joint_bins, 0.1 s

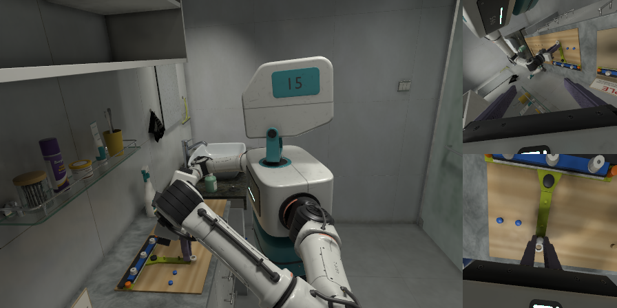R joints 76 37 -84 115 -102 92 92, 392 -125 41, 1 0 -100, -26 -97 0, 18. L joints 106 77 -70 111 145 -71 26, 381 171 423, 16 -86 -48, 39 50 -77, 128. Torso joints 381. Base. Camera 296 804 765, -11 -94 -33, -99 13 -7

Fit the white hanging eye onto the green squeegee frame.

128 128 128 128 128 128 128 18 128 128 128 128 128 128 128 255 128 128 128 128
